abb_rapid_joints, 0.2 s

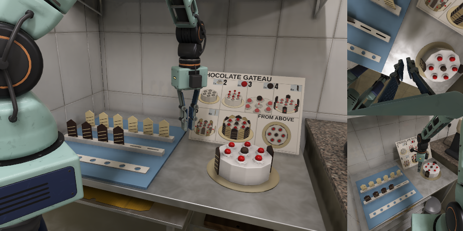R joints 4 36 19 105 -17 41 -50, 508 91 953, 1 0 -100, 97 -26 1, 12. Torso joints 423. Base. Camera -16 -477 1251, 60 73 -33, 78 -63 2
MoveAbsJ [4.0,35.6,19.2,105.3,-17.4,41.4,-49.9], vmax, fine, tool0;
g_MoveTo 12.0;
Set_torso [422.7];
Set_base [0.0,0.0,0.0];

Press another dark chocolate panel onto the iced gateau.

MoveAbsJ [-0.8,34.1,22.4,108.8,-19.9,40.3,-51.9], vmax, fine, tool0;
Set_base [-0.1,-0.2,0.0];
